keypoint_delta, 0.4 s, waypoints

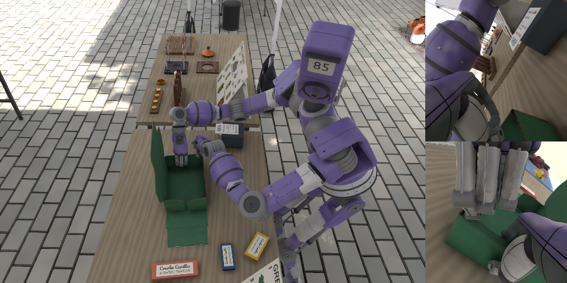R -119 1070 1046, 0 100 0, 11 0 -99, 3, tips 16 41 121, 20 60 124, 3 59 124, -12 61 121. L -60 1014 1048, -47 86 19, 0 22 -98, 0, tips 17 -40 106, 19 -51 107, 6 -44 68, -10 -41 60. Base. Camera 1108, 1 67 74, 100 -1 0

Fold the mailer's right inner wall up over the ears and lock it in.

R501505500501500497500500506t500514494i500495498m501491495r500500501 L496512496501499503502499503t500498500i500502499m500500500r500500500 B500500500
